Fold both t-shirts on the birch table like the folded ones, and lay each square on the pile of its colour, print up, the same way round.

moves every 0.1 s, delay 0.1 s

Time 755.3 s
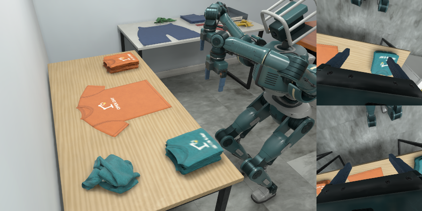C535 R573643577500600500535500406110e596601647 L568648501499600500536500407110e630607461

hold
B501499500
B504496500
B508493500
B512489500
B515485500
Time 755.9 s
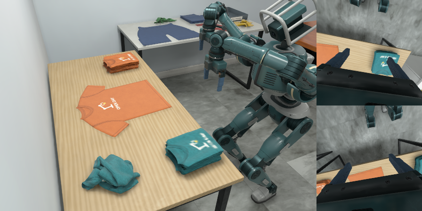C535 R570643578500600500535500406110e592601648 L565648502499600500536500407110e626607462

B519482500
B522479500
B526476500
B529473500
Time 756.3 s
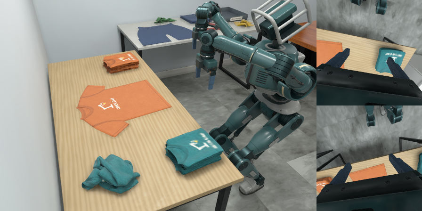C535 R559643583500600500535500406110e580601653 L554648506499600500536501407110e614607467

B531470500
B533468501
B535467501
B537465500
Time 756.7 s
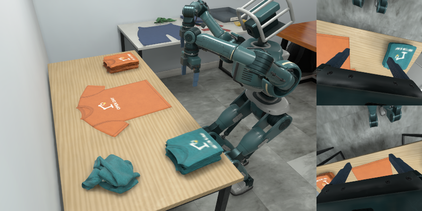C535 R540643590500600500536500407110e561601661 L536648514499600500536500407110e596607475

B538464500
B540462500
B540462500
B540462500
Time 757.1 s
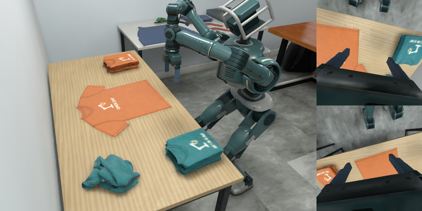C535 R518643599500600500536500407110e539601670 L514648523499600500536500407110e573607484

B540462500
B539463500
B538464500
B537465501
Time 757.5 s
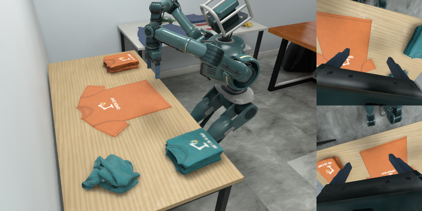C535 R496643609500600500536500407110e517601680 L491648532499600500536500407110e551607494

B536466501
B534468500
B531470500
B528473500
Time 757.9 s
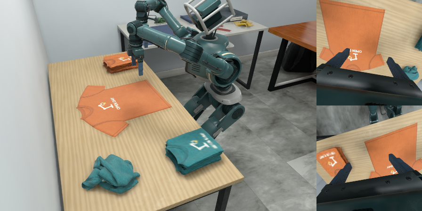C535 R476643617500600500536500407110e497601687 L471648541499600500536500407110e532607501

B526476500
B522479500
B519482500
B515486500
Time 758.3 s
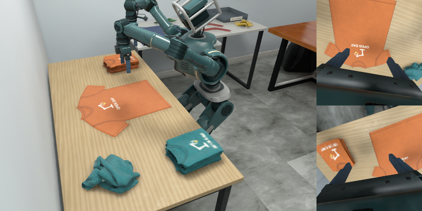C535 R462643623500600500536500407110e484601693 L458648546499600500536500407110e519607507

B512489500
B508492500
B504496500
hold
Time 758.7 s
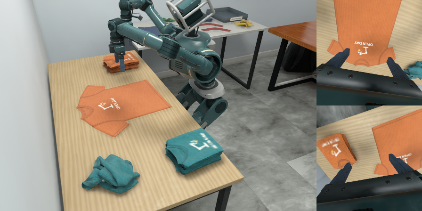C535 R456643625500600500536500407110e479601695 L452648549499600500536500407110e514607509

hold
hold
hold
hold
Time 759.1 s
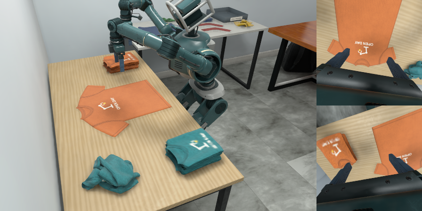C535 R456643625500600500536500407110e479601695 L452648549499600500536500407110e514607509

R500495500e500495500 L500495500e500495500
R500488500e500488500 L500488500e500488500
R500480500e500481500 L500480500e500481500
R500475500e500478499 L500475500e500478501
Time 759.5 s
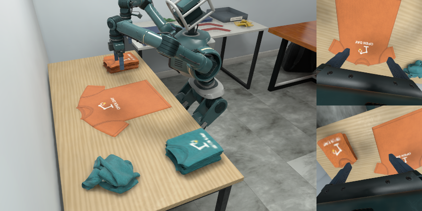C535 R456637625500600500536500407110e479597695 L452643549499600500536500407110e514602509

R500475500e500478499 L500475500e500478501
R500478500e500479500 L500478500e500479501
R500480500e500479500 L500480500e500479500
R500480500e500479500 L500480500e500479500
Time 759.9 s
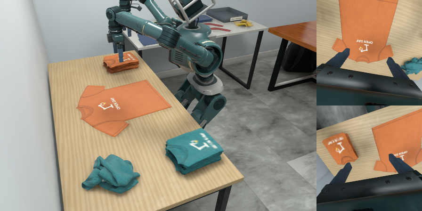C535 R456627625500600500536500407110e480587694 L452632549499600500536500407110e514592509

R500484500e500481501 L500484500e500481499
R500492500e499487501 L500492500e500487498
hold
hold
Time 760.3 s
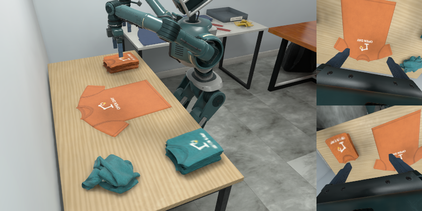C535 R456623625500600500536500407110e479581695 L452628549499600500536500407110e514587509

hold
hold
R495505496500500501460 L497504497500493501460
R488511492499499502460 L495510493501485502460
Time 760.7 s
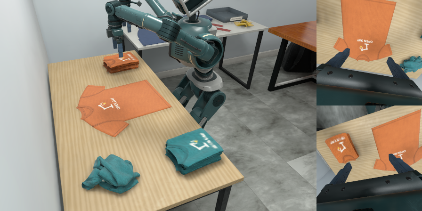C535 R456623625500600500536500407110e479581695 L452628549499600500537500407110e514587509

R486514490499499502460 L494513491501482502460
R486513490499500502460 L493512491501483502460
R487513491499500502460 L494512492501483502460
R486513491499499502461 L494512492501483502460
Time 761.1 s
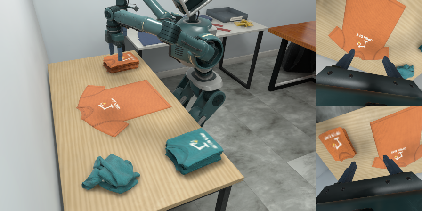C535 R449630620497600498536499407070e475583691 L449634544495600501563504422073e515589506

R486514491499499502500e495500492 L493512491500483502467
R487514491500500502500 L493512491500483502500
R487513491499500502500 L494512492501482502500
R486513491499499502500 L494512491501482502500
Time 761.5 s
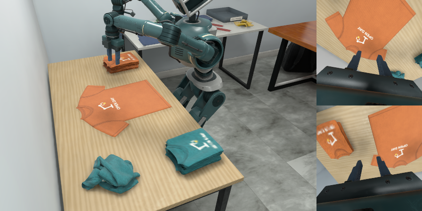C535 R444635617494600498537500407040e473583688 L446639541493600500579506439042e515590505

R486513490499499502500 L494513491501483503500e502500497
R486513490499499503500 L494513491501483503500
R487513491 L494511492501483502500
R487513491499500502500 L493512492500483502500
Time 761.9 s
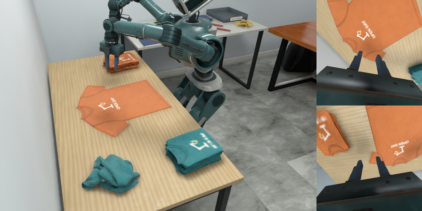C535 R437642612491600496538500408040e469585684 L443645537489599499593510466040e516591503

R486514491499500502500 L493512491500483502500
R486513491499499502500 L494512491501483502500
R487513490499499502500 L494512491501482502500
R487513490499499503500 L494512491501482502500
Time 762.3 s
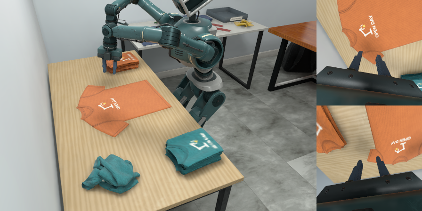C535 R431648607488599495539500408040e465587679 L440651533486599497599513492040e515593502

R486513491e495502490 L494512491501483502500
R486513491499500502500 L494512491500483503500
R487513490499500502500 L494512491500483503500
R487514491499499502500 L494512492501483502500
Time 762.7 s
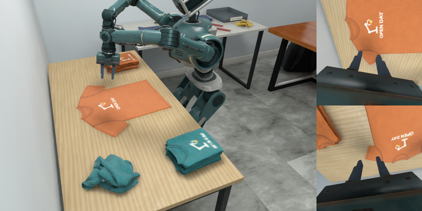C535 R426653604486599494539500408040e463588676 L438655529484599494597517515040e515594502

R486514490499499502500 L494513491501483502500e496501503
R487514490499500502500 L494513491501483502500
R487515489499500503500 L494513492502483503500
R487515488499499503500 L494515492503483503500
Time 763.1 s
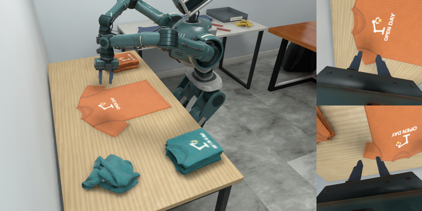C535 R420659600483598492540500408040e460591671 L435661525483598492589519541040e514595503

R488516488 L494516491503483504500
R488517487499499502500 L494516491503484504500
R488517487 L494516492504484504500
R488517487499500502500 L493516492504483504500
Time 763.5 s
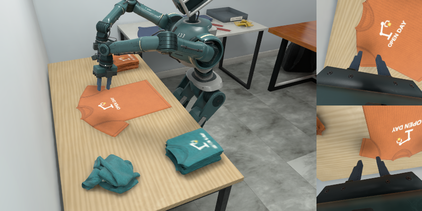C535 R414666594480598491541500409040e457595665 L432668522479598492575521563040e513598502

R488517487499500502500 L493516491503483503500
R488517487499500502500e496507485 L494515492503484503500
R488517487499499503500 L494515492504484504500e499513494
R488516487499499503500 L494516491504483504500
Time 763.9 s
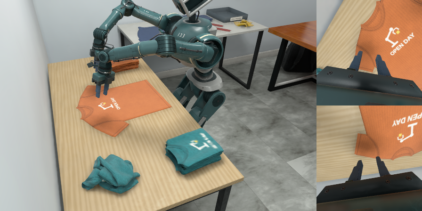C535 R408675587477597489542500409040e454600657 L429676518476597492552520583040e511603500

R488516487 L494517491503483504500
R488517487499500502500 L493516492503484504500
R488517487498499502500 L494516492504484504500e497512497
R488517487499499502500 L494516491504483504500e498516495
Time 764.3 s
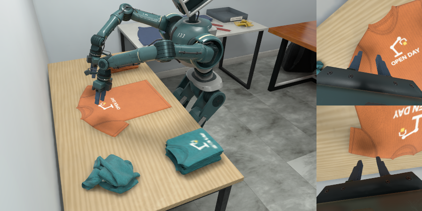C535 R403682582474596488543500410040e452606650 L426683514472596491528517595040e510608499

R488517487499500502500 L494516491503483503500
R488517487499500502500 L493516491503484503500
R488516487499499502500 L493515491503484504500
R488517487499499503500 L494516491504483504500
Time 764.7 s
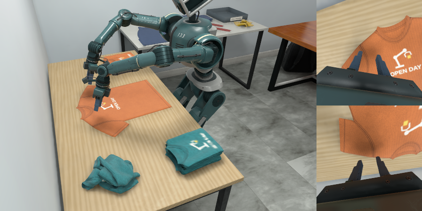C535 R398689577472595487543500410040e451612645 L424690510470595489505513599040e509612499

R488517487 L494516492504483504500e498514499
R488517487499500502500 L494516492503483504500e498518498
R488517487499499502500 L494516491503483504500e497515500
R488517487499499502500 L494516491504484504500e495511503
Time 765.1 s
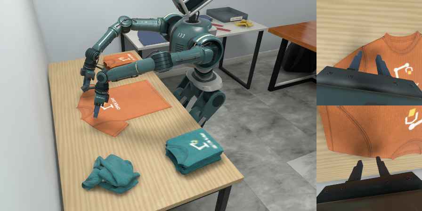C535 R392696571469594485544500410040e451620637 L421697506468594486479507597040e507618499

R488516487498500502500 L494516491504484504500
R489515488498500502500 L495515491503484503500
R493510493 L497509495502490502500
R498503497500500501500
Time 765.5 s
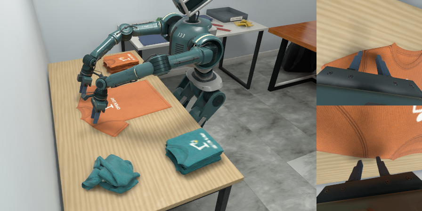C535 R387704565467593483544499410040e453630628 L418704502467593484456500590040e505624501

R499499500
hold
R500501500 L499501499
R499507499 L498507499
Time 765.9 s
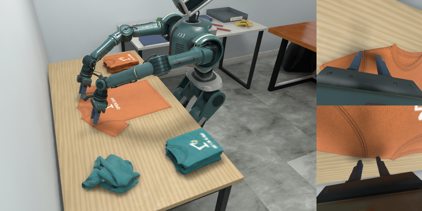C535 R387704565467593483544500410040e453630628 L418704502466593484456500590040e505624501

R498513499 L498513500
R498511499 L499512500
R499506500 L499506499
R500503500 L500503500
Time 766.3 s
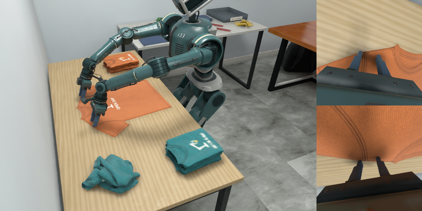C535 R386708565467593483544500410040e454634626 L418708502466593484456500590040e504627502

R500503500 L500503501
R500503500 L500504500
R500503500 L500504500
R500504500 L500505500
